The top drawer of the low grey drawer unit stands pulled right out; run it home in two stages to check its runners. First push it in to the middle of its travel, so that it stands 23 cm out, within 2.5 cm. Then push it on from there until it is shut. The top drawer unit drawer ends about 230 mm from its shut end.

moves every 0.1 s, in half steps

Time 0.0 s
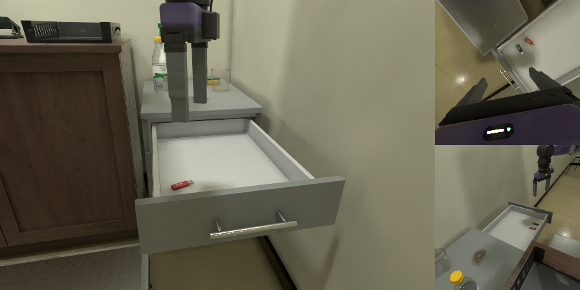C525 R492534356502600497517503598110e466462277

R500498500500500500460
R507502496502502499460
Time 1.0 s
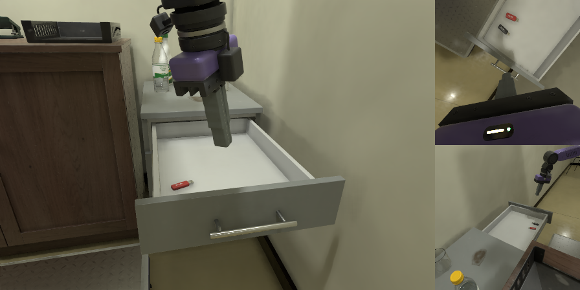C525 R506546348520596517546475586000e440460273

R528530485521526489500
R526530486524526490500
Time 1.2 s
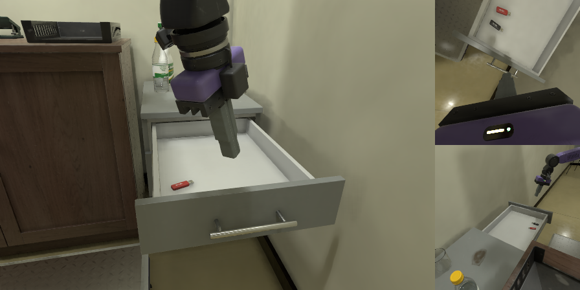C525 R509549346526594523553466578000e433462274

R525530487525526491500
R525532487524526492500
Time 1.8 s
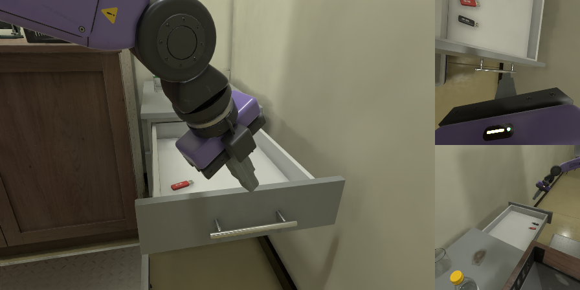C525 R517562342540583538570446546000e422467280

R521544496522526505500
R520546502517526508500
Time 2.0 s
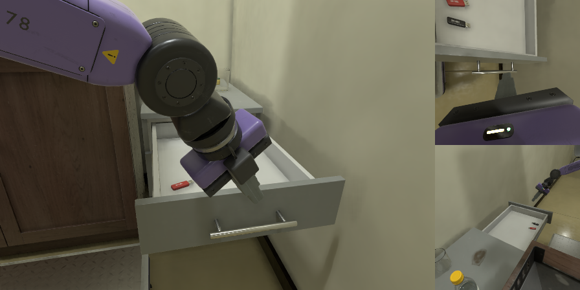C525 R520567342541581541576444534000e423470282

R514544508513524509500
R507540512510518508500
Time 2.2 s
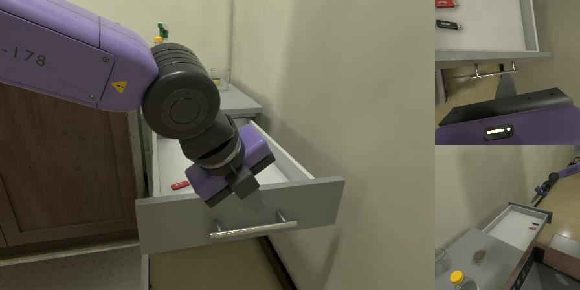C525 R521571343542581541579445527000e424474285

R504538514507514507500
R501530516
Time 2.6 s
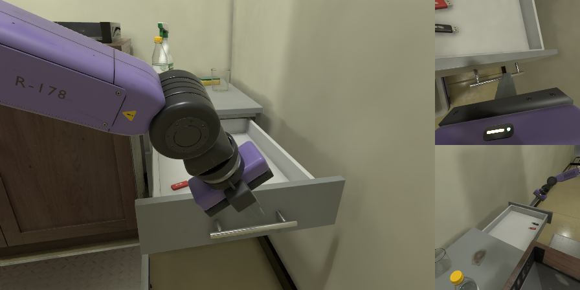C525 R521578346542581541582447520000e425479290

hold
R501500502
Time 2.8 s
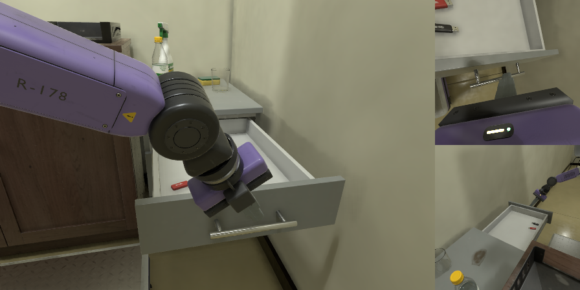C525 R521579346542581541582447520000e425480290

hold
hold
hold
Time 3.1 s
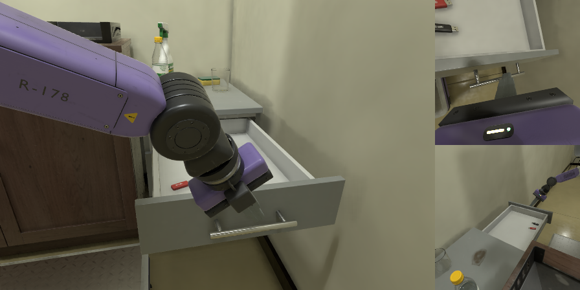C525 R521579346542581541582447520000e425480290

R498496501
hold
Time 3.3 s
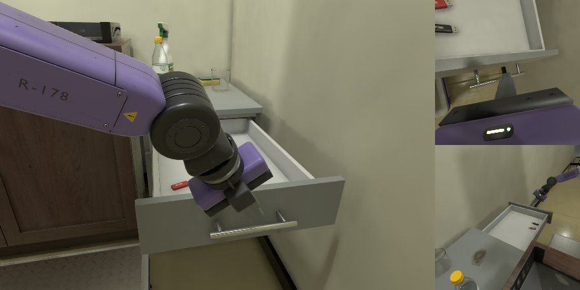C525 R521579346542581541582447520000e425480290

R500496500
hold
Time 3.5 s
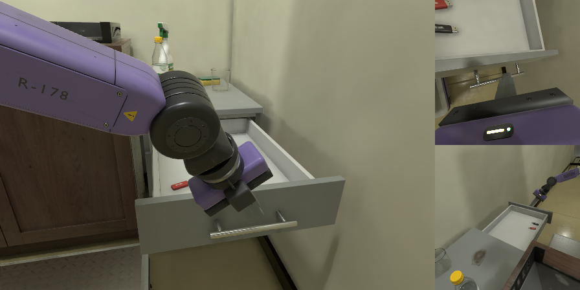C525 R521578346542581541582447520000e425480290

hold
R498498501
R497498511
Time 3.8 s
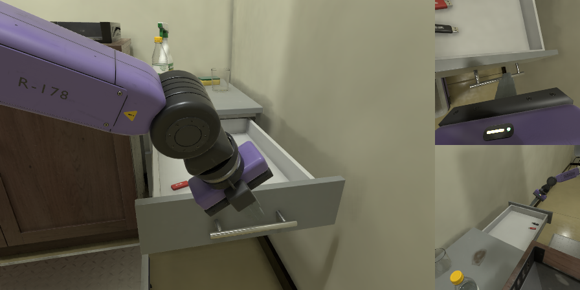C525 R521578346542581541582447520000e425480290

R495498522501500502500
R492498529
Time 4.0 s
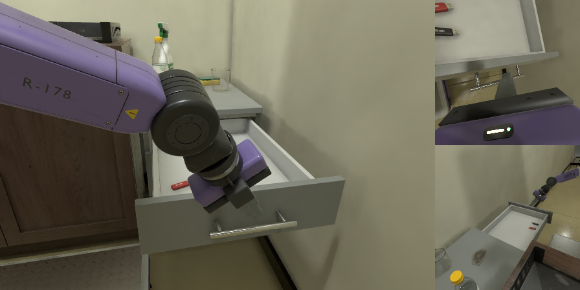C525 R521578349541581541583447520000e424481291

R492498533
R490498544503498501500e488520526
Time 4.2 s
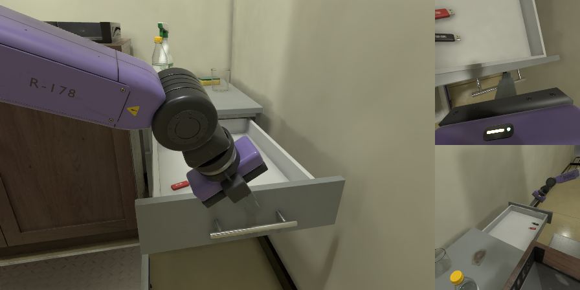C525 R520578351541581541583447520000e423482293

R485500559504498502500e490524530
R482500580505498504500e493528538
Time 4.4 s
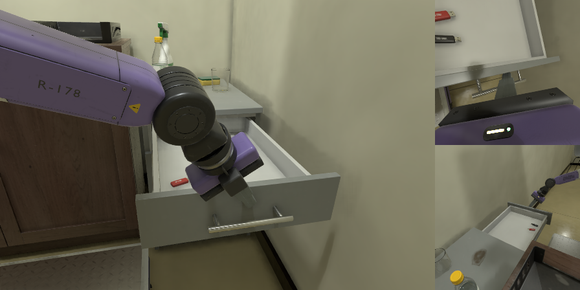C525 R518578358541581542583448520000e422485297

R479500587505496504500
R478500589504496502500
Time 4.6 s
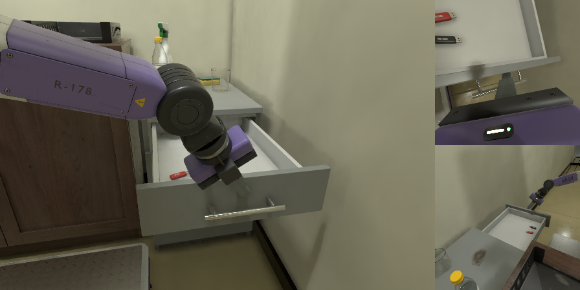C525 R516578367539581544584449520000e421488301

R479500591505496504500
R479500591
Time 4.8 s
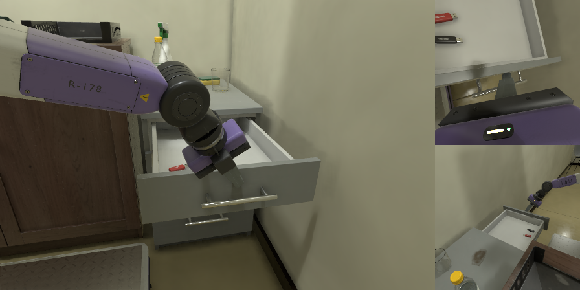C525 R515579374538581545584449520000e420491306

R479498591505498504500
R479498591505496504500
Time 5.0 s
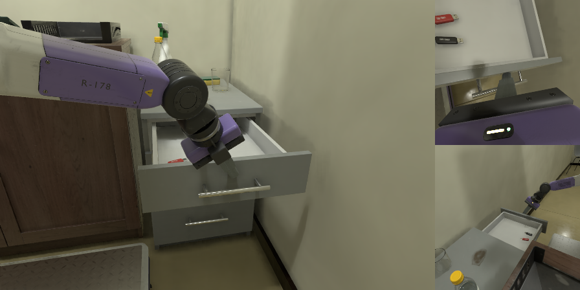C525 R512579383537581546584450520000e420494310

R478498589505496504500
R481498578
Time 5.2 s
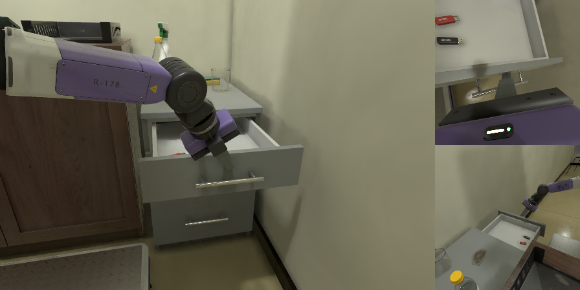C525 R510579395535581547585451520000e421496315

R483498567504498502500
R487498551504498502500
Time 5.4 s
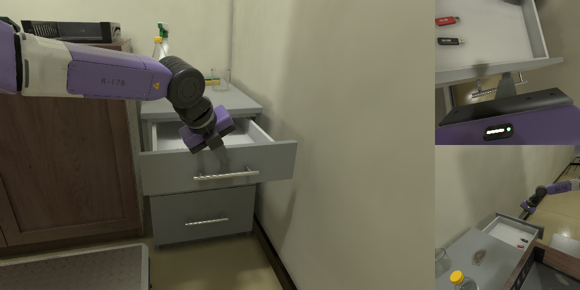C525 R508579402534581548585452520000e421498318

R489498540502498503500
R493498526
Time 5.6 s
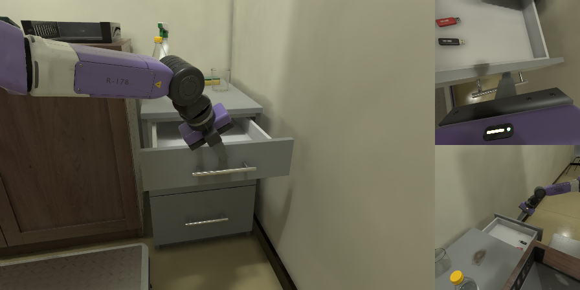C525 R507579406533581549586453521000e422499321

R496498517
R501498494
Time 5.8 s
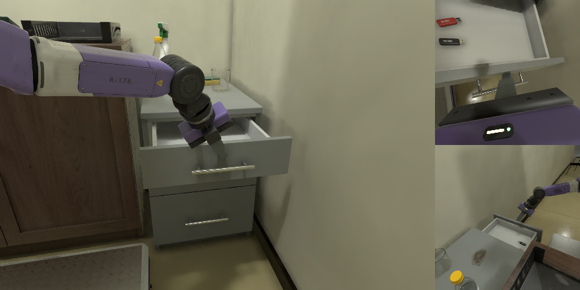C525 R507579408533581549586453521000e422499321

R504496481502500499500
R503498482
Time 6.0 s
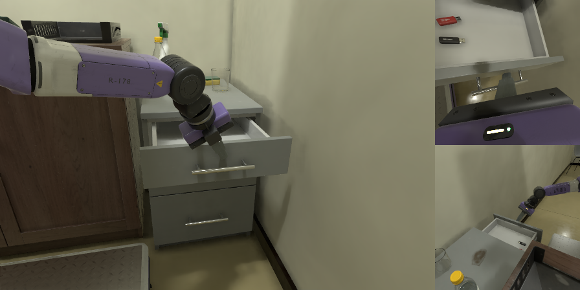C525 R507579406533581549586453520000e422499320

hold
hold
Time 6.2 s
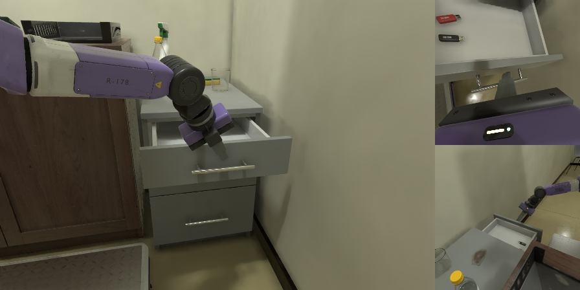C525 R507579405533580549586452520000e422499320

hold
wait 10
R497498511
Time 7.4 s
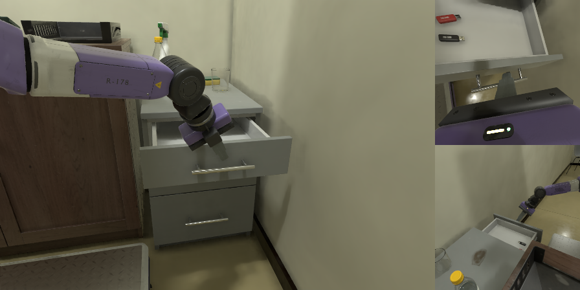C525 R507579405533580549586452520000e422499320

R495498522
R492498536501498502500
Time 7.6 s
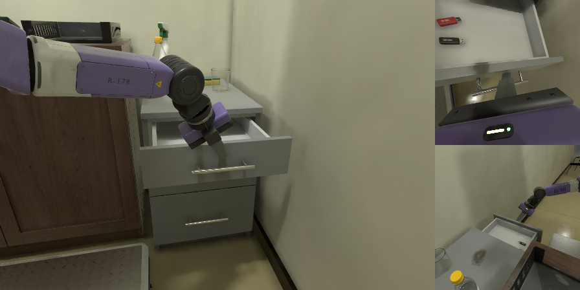C525 R507579407533580550586452520000e422499321

R488498548502498503500
R482500573502498503500
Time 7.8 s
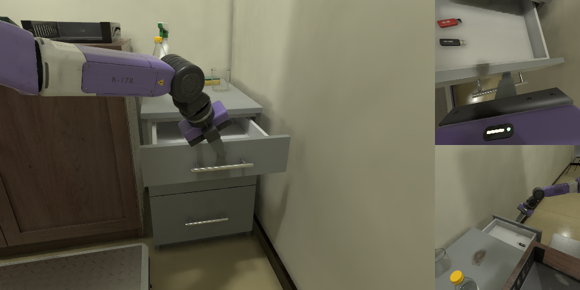C525 R506579412532581550586453521000e423500323

R479500587503498505500
R477498592505498504500
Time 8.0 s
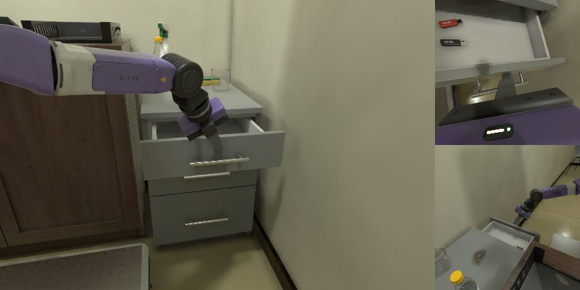C525 R503579421530581551587455521000e425502328

R476498590505498504500
R478498589503496505500
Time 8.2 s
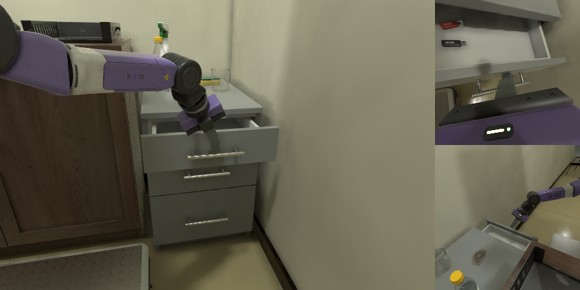C525 R501579431529580552587455520000e427504333

R476498590503496505500
R476496590503498505500
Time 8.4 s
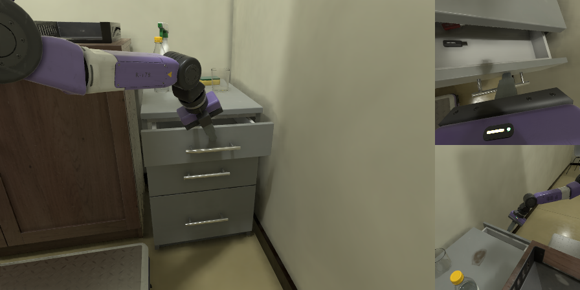C525 R499579441527581553588457521000e430506338

R477496588506498506500
R481496578506496506500
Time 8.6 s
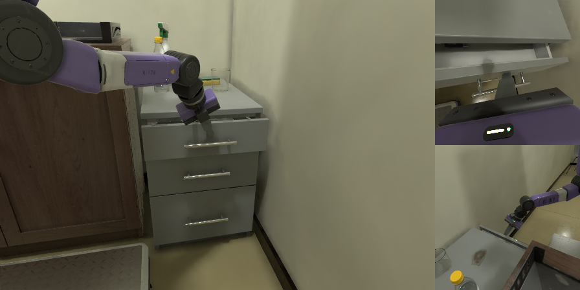C525 R497579450525580554588458521000e434507344

R482496566
R487496551502498503500
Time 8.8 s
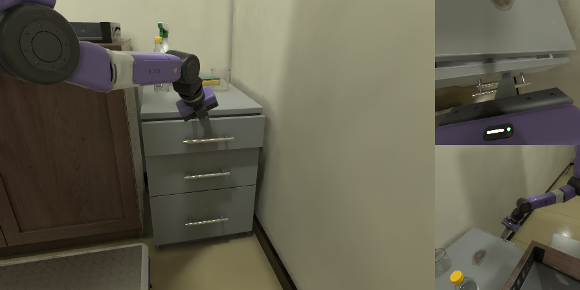C525 R495579458524580555589459521000e437508348

R488496538
R493496526
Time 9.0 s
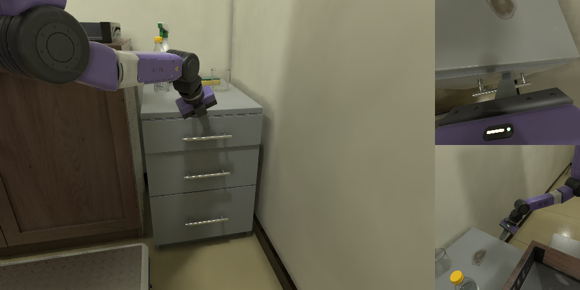C525 R494579461522580555589460522000e438508351

R495498515
R497498511503500501500
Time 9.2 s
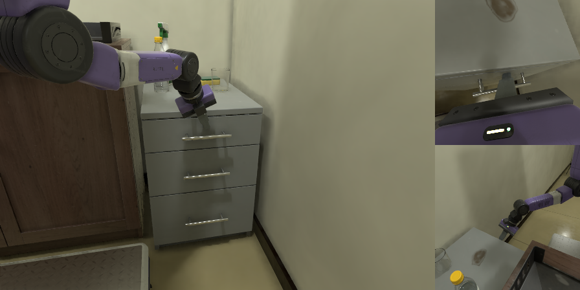C525 R493579463523581555589460522000e439508352

hold
hold
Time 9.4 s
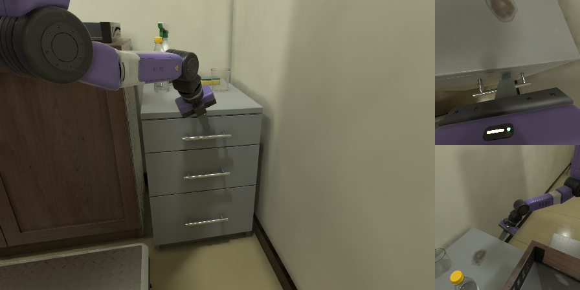C525 R493579463523580555589460521000e439508352

R494480490503498501540
R491460468503498501540
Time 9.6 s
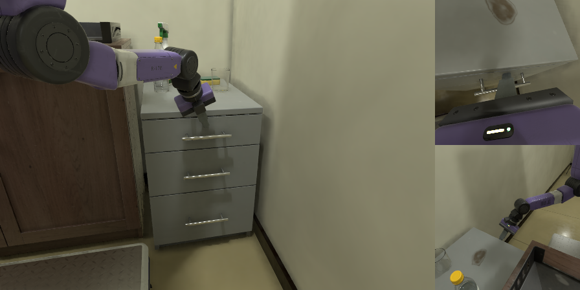C525 R492576461522580556589461522000e438508350

R493448443500500500540
R491442433500500500540
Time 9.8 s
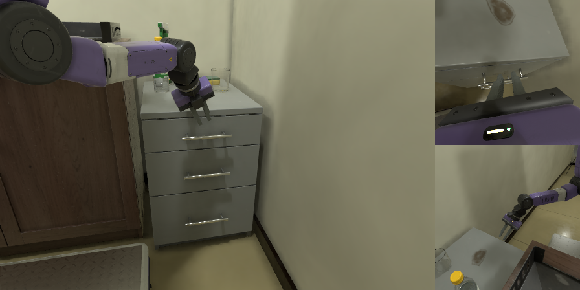C525 R491570455522580556589460522032e434507345

R490440431500500500540
R490442435500500500540
